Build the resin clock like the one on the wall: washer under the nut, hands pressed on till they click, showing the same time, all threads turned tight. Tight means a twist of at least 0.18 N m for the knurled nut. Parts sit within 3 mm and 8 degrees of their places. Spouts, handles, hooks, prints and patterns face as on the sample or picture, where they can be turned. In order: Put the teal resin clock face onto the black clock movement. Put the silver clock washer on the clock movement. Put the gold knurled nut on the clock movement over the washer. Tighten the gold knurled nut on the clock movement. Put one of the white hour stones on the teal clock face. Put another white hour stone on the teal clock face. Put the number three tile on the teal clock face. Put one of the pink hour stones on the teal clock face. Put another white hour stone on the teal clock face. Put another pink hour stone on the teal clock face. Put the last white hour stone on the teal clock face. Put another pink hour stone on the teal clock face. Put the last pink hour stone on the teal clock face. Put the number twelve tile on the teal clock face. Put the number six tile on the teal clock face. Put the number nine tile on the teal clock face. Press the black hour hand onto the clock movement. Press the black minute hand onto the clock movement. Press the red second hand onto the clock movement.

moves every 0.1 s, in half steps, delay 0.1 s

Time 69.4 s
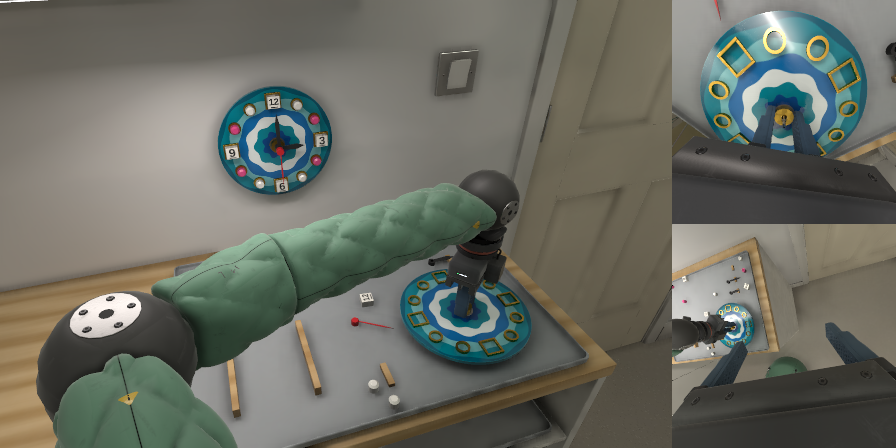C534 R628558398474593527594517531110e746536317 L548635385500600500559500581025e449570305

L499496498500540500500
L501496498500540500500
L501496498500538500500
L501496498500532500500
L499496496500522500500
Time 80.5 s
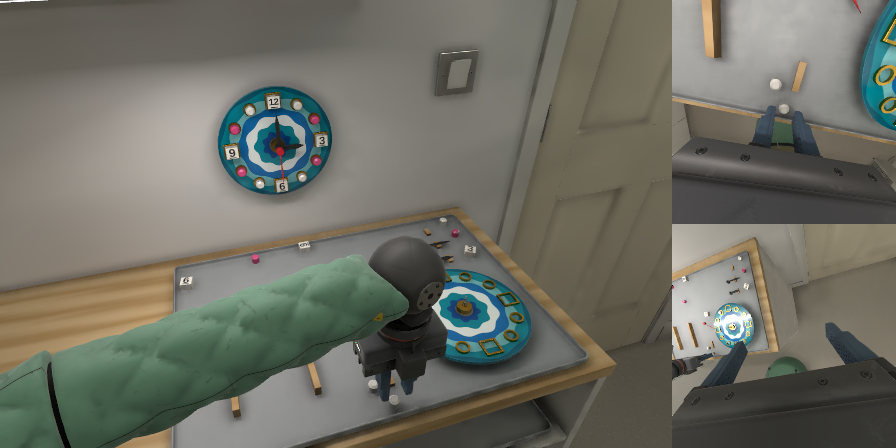C534 R628558398474593527594517531110e746536317 L513634344500600500596500529025e412570268

L501518498
L501522498
L499520498
L499514498
L499508498
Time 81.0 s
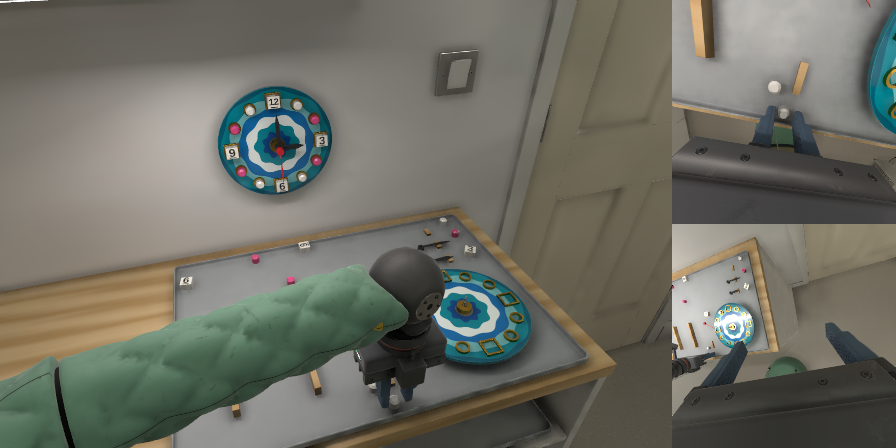C534 R628558398474593527594517531110e746536317 L513639344500600500596500529025e413571268

hold
hold
L499498498500500500476
hold
hold
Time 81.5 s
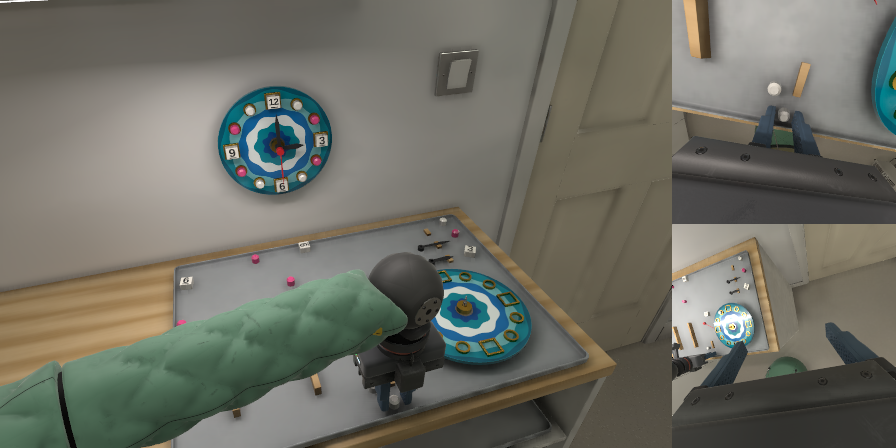C534 R628558398474593527594517531110e746536317 L513640344500600500596500529021e413572268

hold
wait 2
L502486499
L508472500
L530462513
L555460526
